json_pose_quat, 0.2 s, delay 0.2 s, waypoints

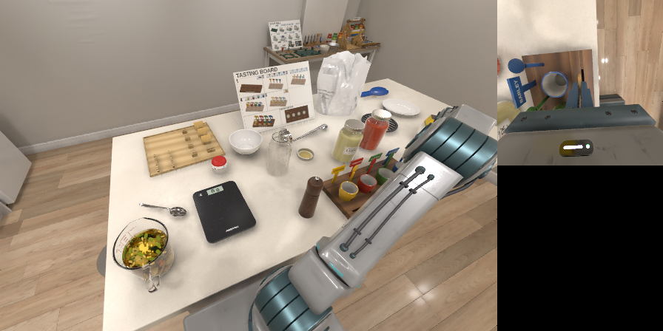R 235 -661 97, 0 -20 -98, -100 1 0, 4. Base. Head -24 44. Camera -2 116 642, 66 -29 -69, -41 -91 0
{"arm": {"position": [0.235, -0.661, 0.097], "rotation": [0.072, 0.698, -0.709, 0.072], "gripper": 0.004}, "base": [0.000, 0.000, 0.000], "head": [-0.418, 0.767]}

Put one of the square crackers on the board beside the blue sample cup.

{"arm": {"position": [0.228, -0.665, 0.071], "rotation": [0.074, 0.698, -0.708, 0.072], "gripper": 0.001}, "base": [0.000, 0.000, 0.001]}
